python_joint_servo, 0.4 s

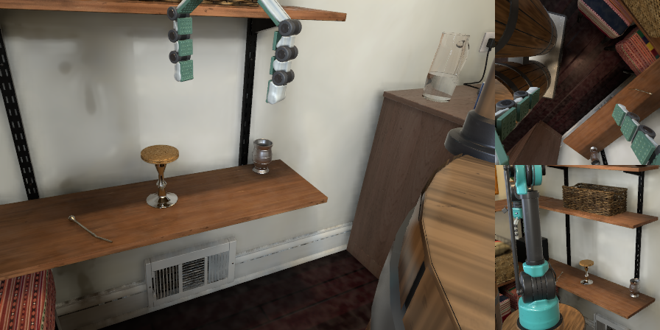R joints -120 6 110 0 90 120, -49 408 442, 0 0 -100, 0 100 0, 116. Camera -383 179 549, 77 45 -45, 53 -85 7
arm.servo_j([-2.096, 0.100, 1.915, -0.001, 1.569, 2.097])
arm.gripper.move(0.116)

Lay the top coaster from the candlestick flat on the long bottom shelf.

arm.servo_j([-2.087, 0.112, 1.930, -0.017, 1.568, 2.061])
